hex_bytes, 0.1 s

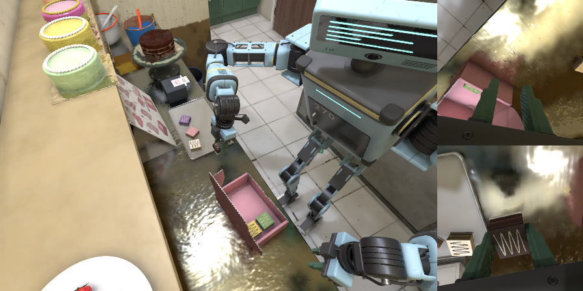R -37 757 577, -17 98 -9, 49 1 -87, 40. L 225 713 140, -33 93 18, -49 0 -87, 30. Base. Camera 1682, -5 79 61, 100 6 0

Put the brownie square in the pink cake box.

7BD9608117F17F07D8A6C800800800800800800BB5800800800
